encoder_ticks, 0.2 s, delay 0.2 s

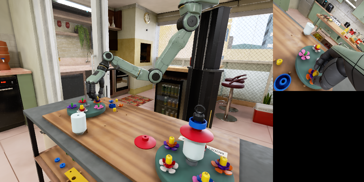R joints 12 25 91 28 -90 -44, 684 -17 84, 1 0 -100, 78 63 0, 20, tips 20 36 149, 31 75 150, 8 75 150, -14 49 77. Torso joints 715. Base. Camera 725 826 345, -33 -91 -26, -94 33 3
2183,2333,3083,2364,1022,1545,20,20,36,149,31,75,150,8,75,150,-14,49,77,715,0,0,2048

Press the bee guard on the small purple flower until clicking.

2194,2340,3109,2370,988,1552,19,19,37,149,31,74,150,8,76,150,-13,49,79,715,0,0,2048
